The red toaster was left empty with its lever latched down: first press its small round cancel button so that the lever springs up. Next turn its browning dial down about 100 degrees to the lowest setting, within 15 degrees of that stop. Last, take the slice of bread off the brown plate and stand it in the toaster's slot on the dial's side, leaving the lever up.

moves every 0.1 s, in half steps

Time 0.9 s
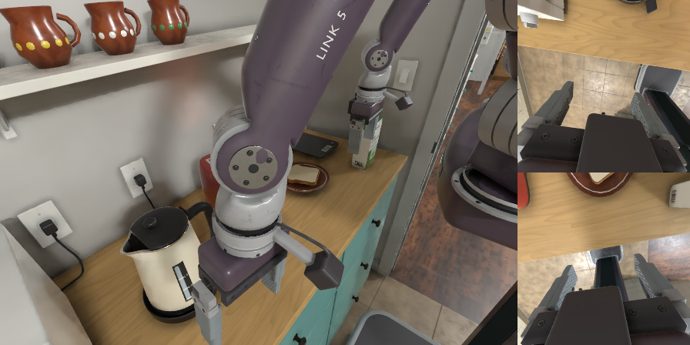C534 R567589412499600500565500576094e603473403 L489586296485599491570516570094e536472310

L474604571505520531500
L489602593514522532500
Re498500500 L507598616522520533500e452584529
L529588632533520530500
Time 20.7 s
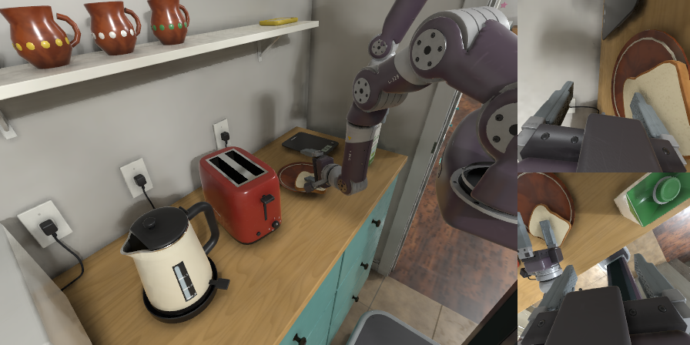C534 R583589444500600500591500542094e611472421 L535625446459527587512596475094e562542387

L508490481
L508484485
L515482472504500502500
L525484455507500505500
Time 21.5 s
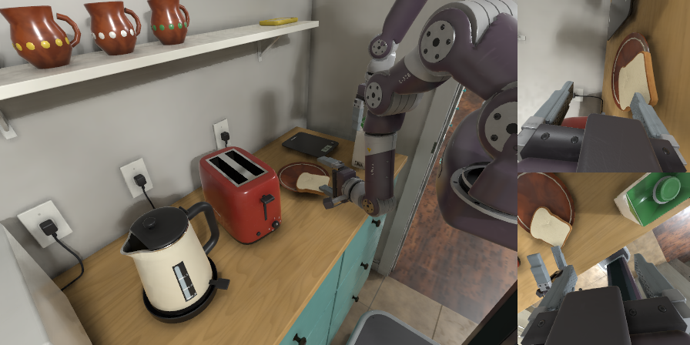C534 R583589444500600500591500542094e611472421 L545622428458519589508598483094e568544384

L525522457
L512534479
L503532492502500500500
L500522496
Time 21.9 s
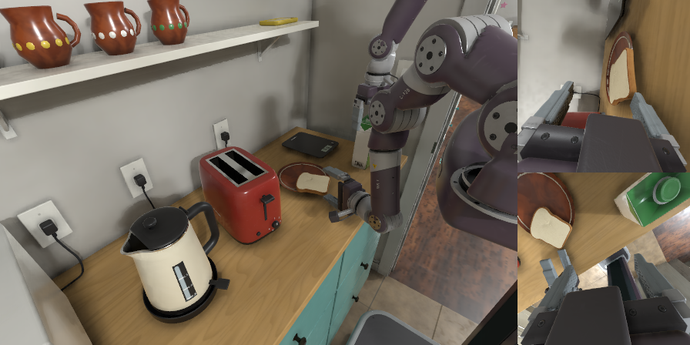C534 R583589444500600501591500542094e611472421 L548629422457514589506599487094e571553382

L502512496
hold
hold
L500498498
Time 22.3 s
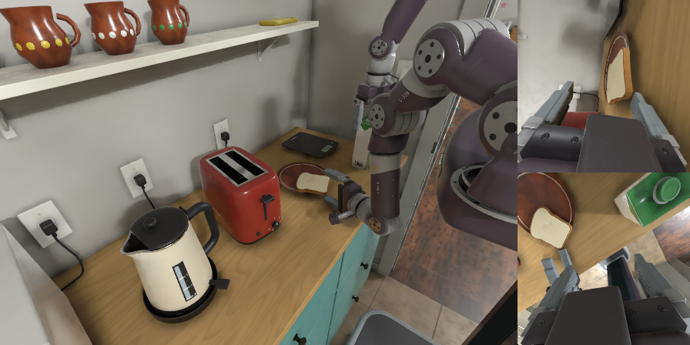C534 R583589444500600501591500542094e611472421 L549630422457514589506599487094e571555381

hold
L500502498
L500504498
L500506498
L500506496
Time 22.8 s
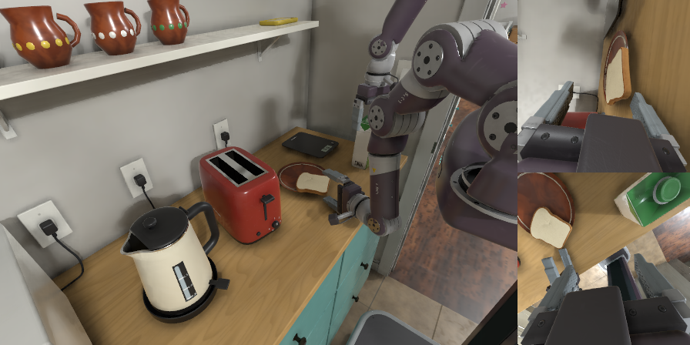C534 R583589444500600501591500542094e611472421 L548631422457514589506599487094e571556381

L502506496
L500498498
hold
hold
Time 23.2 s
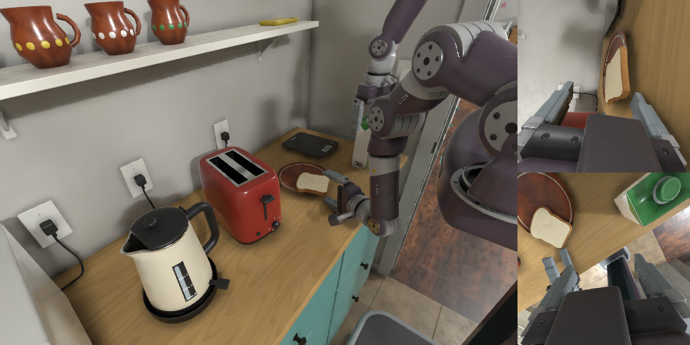C534 R583589444500600501591500542094e611472421 L548631422457514589506599487094e571556381

hold
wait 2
L497498508
L490498519
L485498526
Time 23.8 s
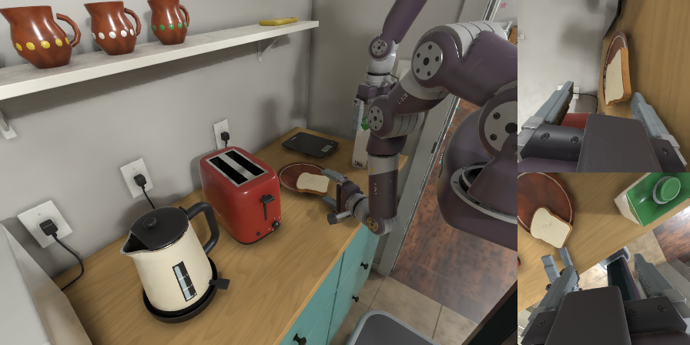C534 R583589444500600501591500542094e611472421 L547631424457515589506599487094e570555382

L484498530
L487500527
L489498523500500500486
L492498513
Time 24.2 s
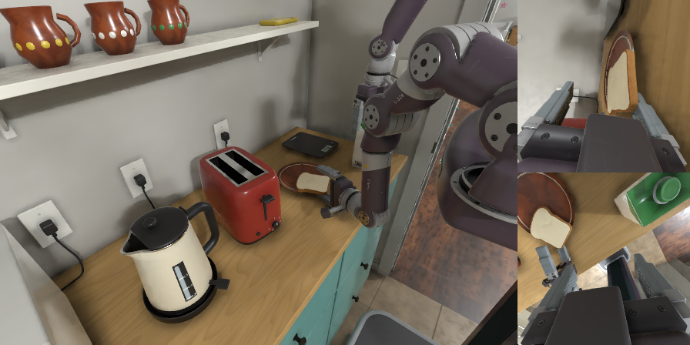C534 R583589444500600501591500542094e611472421 L545631429457514589506599487094e568555383

hold
hold
L502498496500500500480
L503502494498500500500
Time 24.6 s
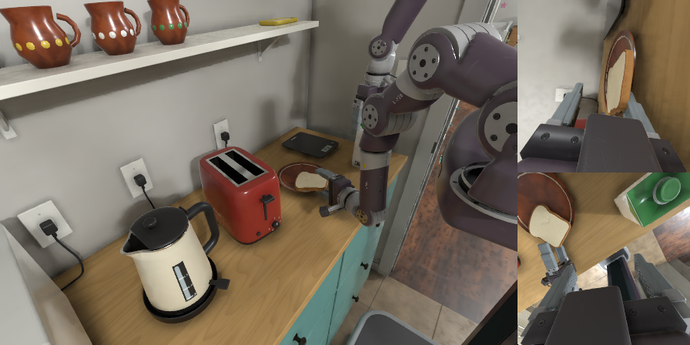C534 R583589444500600500591500542094e611472421 L544631431457515589506599487060e568555383

L503508492494500497480
L505510491493500495500
L505510491493500495480
L503510492492500497500
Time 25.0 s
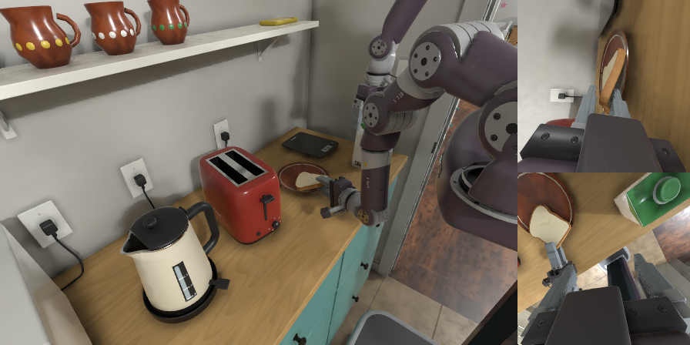C534 R583589444500600501591500542094e611472421 L544633430458519588509598483025e568554383

L503508492492500497490
L503504494494500497489
hold
L500498498500500500497
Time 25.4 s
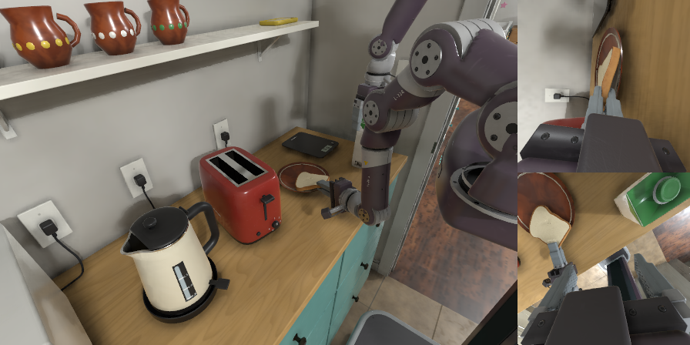C534 R583589444500600501591500542094e611472421 L545635429458524587511597478008e568553383

hold
L500498496500500500504
hold
hold
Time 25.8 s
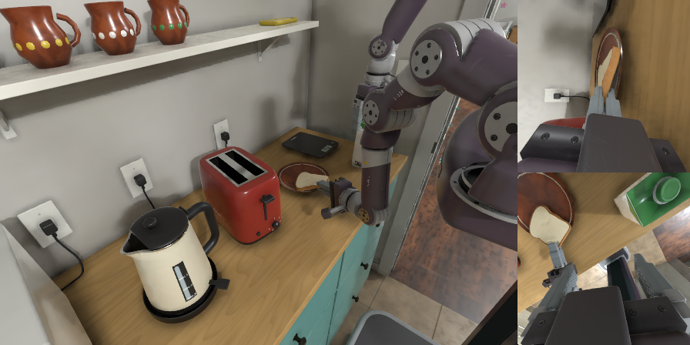C534 R583589444500600501591500542094e611472421 L545635428458524587511597478007e568553383

L500490496502498498500
L500478496503496494500
L503464494503494488500
L503452492506490485500
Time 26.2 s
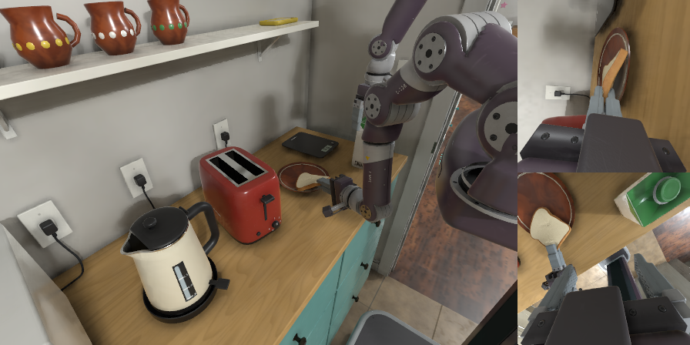C534 R583589444500600500591500542094e611472421 L545632428457525587514597479007e569548384

L501438492508486481500
L497432492511486477500
L493432491511484475500
L487438490511482475500
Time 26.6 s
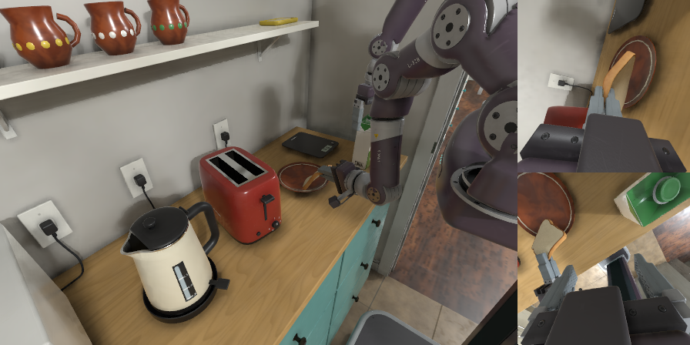C534 R583589444500600500591500542094e611472421 L545619426453527584531594487007e571533385

L481440492513482473500
L475444491513482471500
L473446491511480471500
L473448491511480473500
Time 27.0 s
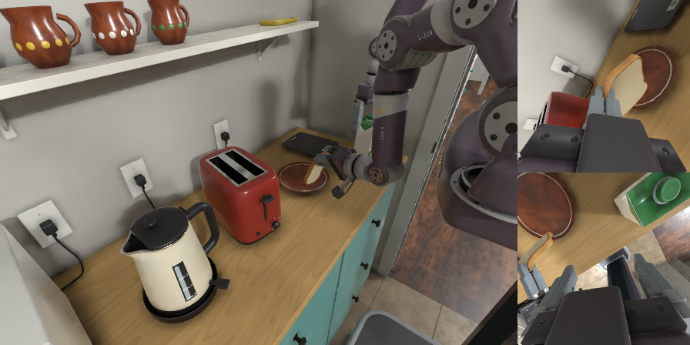C534 R583589444500600500591500542094e611472421 L539605424448532579554584501007e569519382

L475448491511482473500
L475448491511482471500
L475448489511480471500
L475448489513480471500
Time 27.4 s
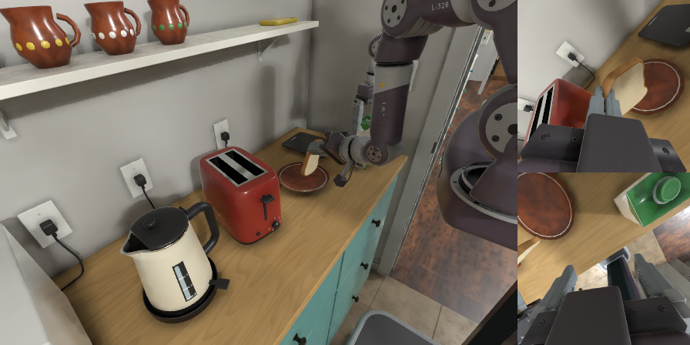C534 R583589444500600500591500542094e611472421 L534594422445537574569570516007e567504377

L475446491513482471500
L475448491511482471500
L475448491511482471500
L477448491511480471500
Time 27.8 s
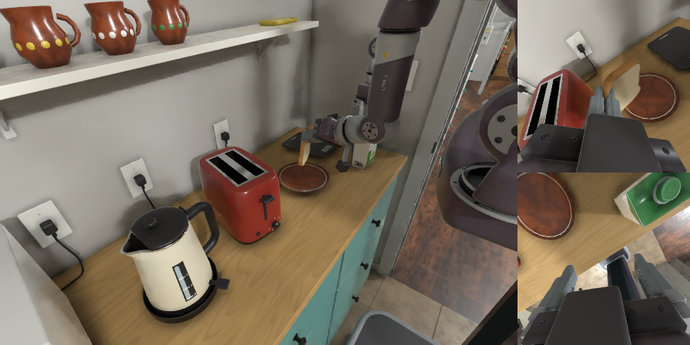C534 R583589444500600500591500542094e611472421 L528583421444543571580551532007e565490369

L477448489511480473500
L477448489511482473500
L471452491509484473500
L463458488509484473500
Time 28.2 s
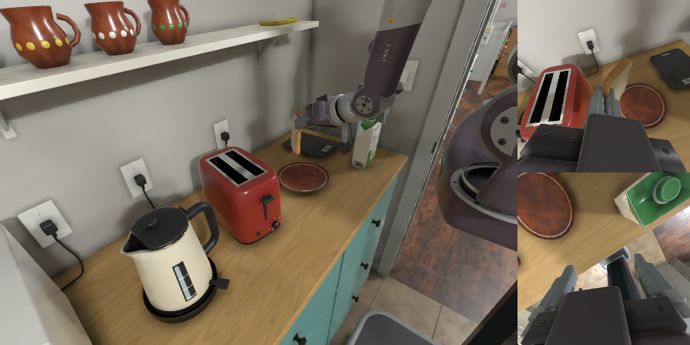C534 R583589444500600500591500542094e611472421 L523573419445550567583531546007e565479360

L451470484509484477500
L440478481508486481500
L430490478508490483500
L422496475506490485500
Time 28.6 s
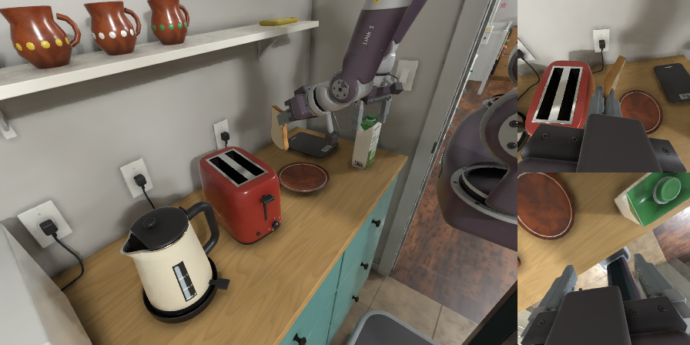C534 R583589444499600500591500542094e611472421 L509568415447555565582514556006e560475353

L421498473506490487500
L420498475505490489500
L428498478505492489500
L440498481503494490500
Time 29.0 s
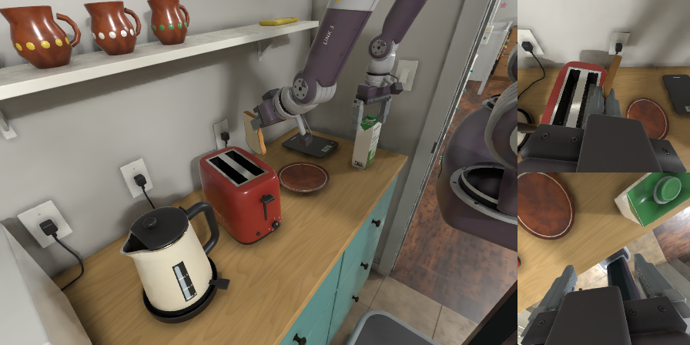C534 R583589444500600501591500542094e611472421 L492568410448558563579504561006e550477350

L457498485503494492500
L475498489
L489496495
hold
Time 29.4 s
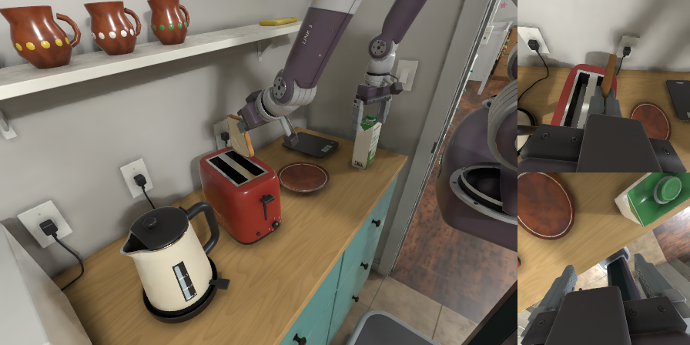C534 R583589444500600501591500542094e611472421 L485568408449559563578500563006e547477349

L502498498
hold
hold
hold
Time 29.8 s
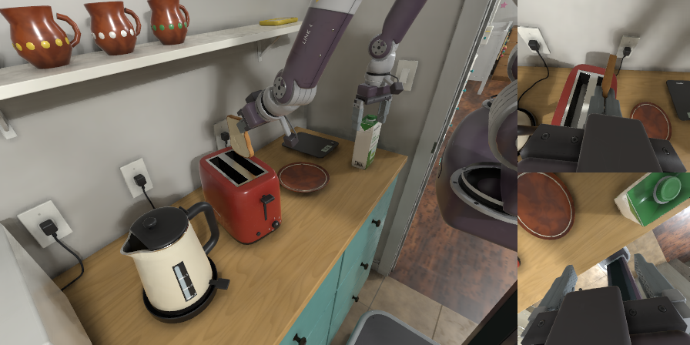C534 R583589444500600501591500542094e611472421 L485568408449559563577500563006e547477349

L502504498
L502510498500498498500
L502520498
L502528498
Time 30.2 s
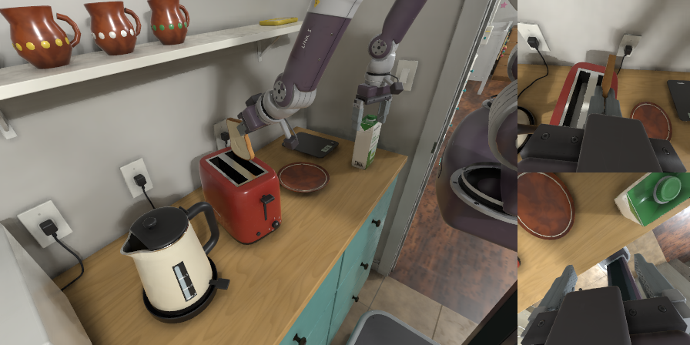C534 R583589444500600501591500542094e611472421 L485570408449559562577500564006e545479350

L502532498
L502534496
L502540496
L502544498
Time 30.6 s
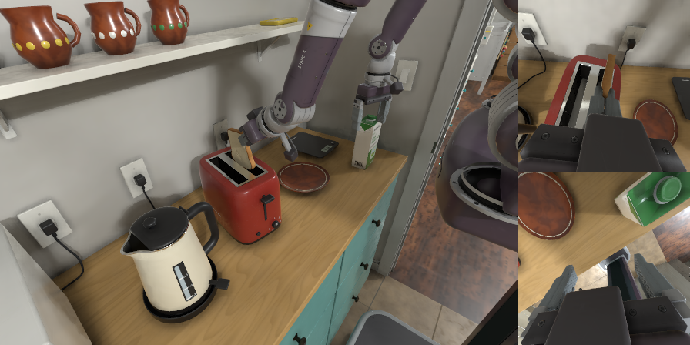C534 R583589444500600501591500542094e611472421 L485579408449559562577500564006e542485352

L504548498
L504546498
L502538498
L502526498
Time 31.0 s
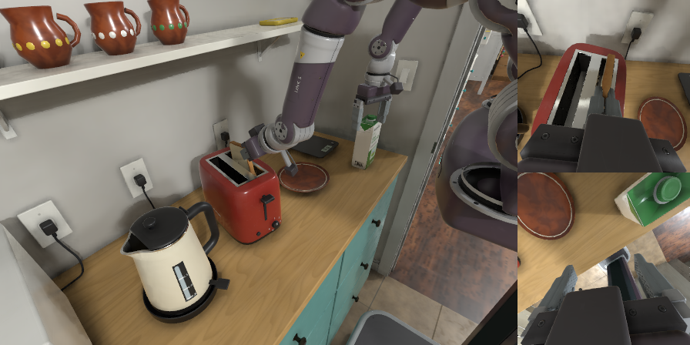C534 R583589444500600501591500542094e611472420 L485590408449559562577500564006e537492355

hold
hold
L502498498
hold
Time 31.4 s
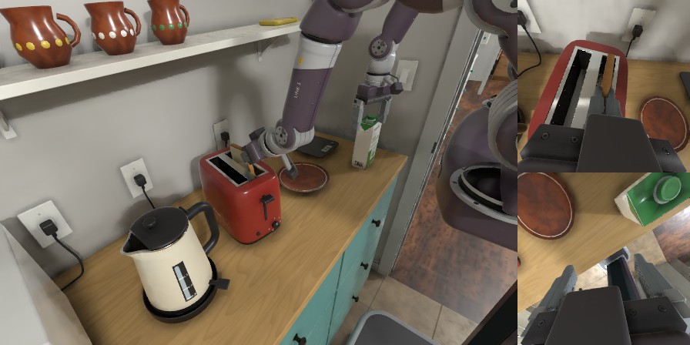C534 R583589444500600501591500542094e611472420 L485591408449559562577500564006e537493356

hold
hold
hold
L500498498
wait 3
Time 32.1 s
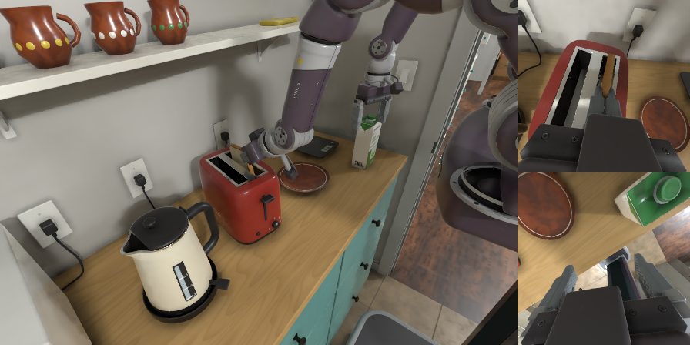C534 R583589444500600501591500542094e611472421 L485591408449559562577500564006e537494356

L502498498500500500520
hold
hold
hold
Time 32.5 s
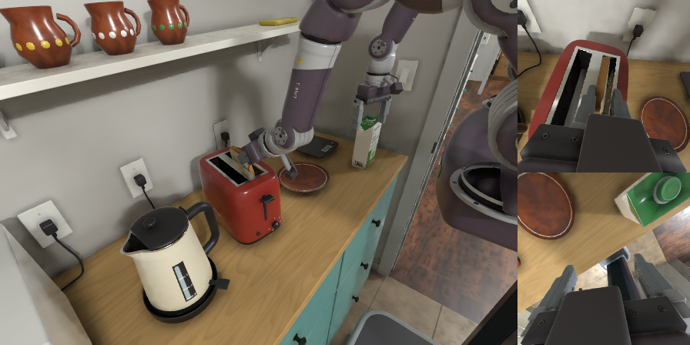C534 R583589444500600501591500542094e611472421 L485591408449559562577500564026e537494356

L502498498502500500519
hold
hold
hold
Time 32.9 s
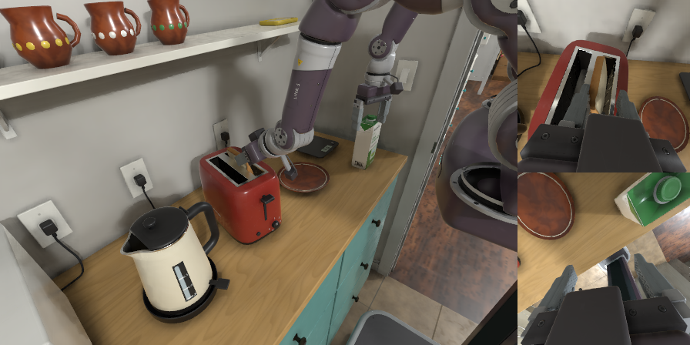C534 R583589444500600501591500542094e611472421 L485591408449559563577499564045e537494355

L505494494
L511488489
L521478476500500502504
L533464461
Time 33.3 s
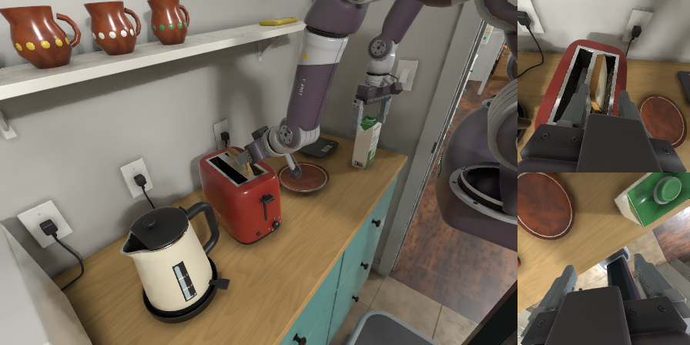C534 R583589444500600500591500542094e611472421 L488588404448559562577500564049e538491354

L544454449500500500507
L551450439
L556450432500500500504
L558450432
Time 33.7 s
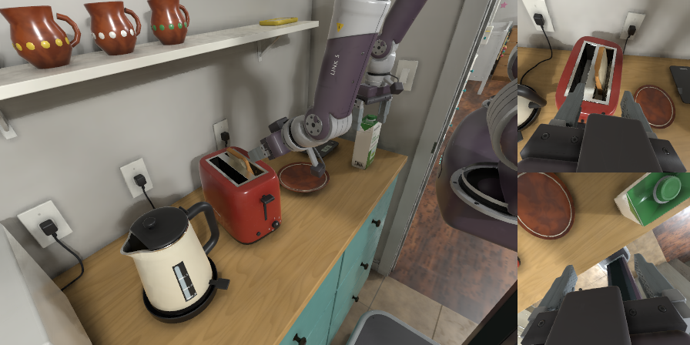C534 R583589444500600500591500542094e611472421 L499578391448558562577500564060e546480344

L549458439
L535470458
L521482476
L509492491
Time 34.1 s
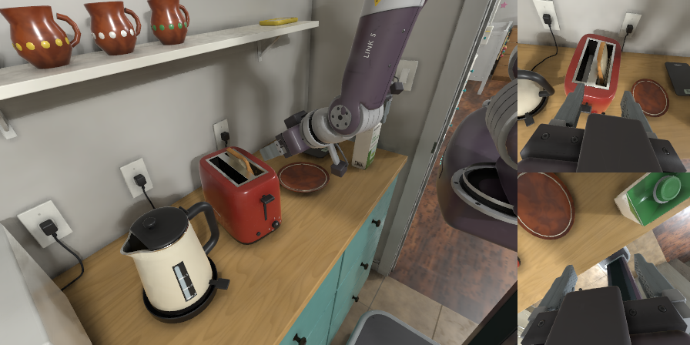C534 R583589444500600501591500542094e611473421 L505572383448558562577500564060e554473337

hold
hold
L502498498
hold
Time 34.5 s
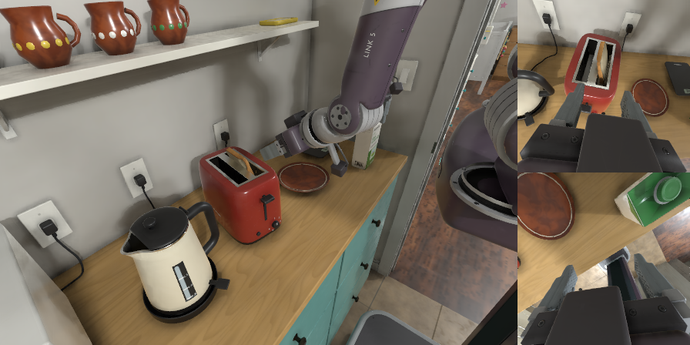C534 R583589444500600501591500542094e611472421 L505572383448559562577500564060e554473337

hold
hold
hold
hold
